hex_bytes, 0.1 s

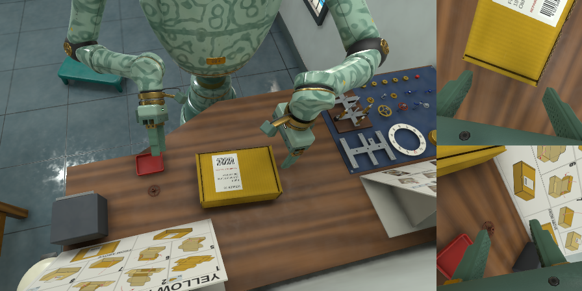R -148 617 287, 10 59 -80, -7 -80 -59, 50. L 174 587 279, -10 99 -12, -25 9 96, 88. Base. Camera 757, 2 90 44, 100 -2 0

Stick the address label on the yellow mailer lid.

8008008008008008008B173C8077AD80680B7DE323800800800
